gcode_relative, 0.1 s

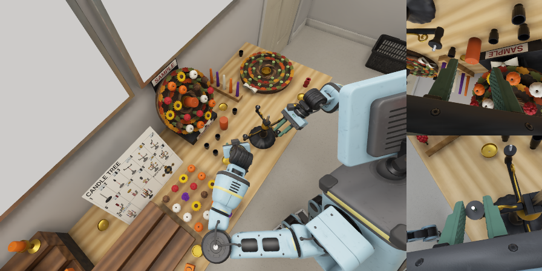R 464 39 206, 5 71 -71, 100 -7 -1, 25. L 532 253 203, 58 -27 -77, 42 91 0, 45. Base. Camera 200 515 1113, 44 -16 -88, -53 -84 -11

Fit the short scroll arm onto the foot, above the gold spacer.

T1 G91 G1 X0.0 Y-0.2 Z-1.9 A0.0 B0.0 C0.0 S0.4
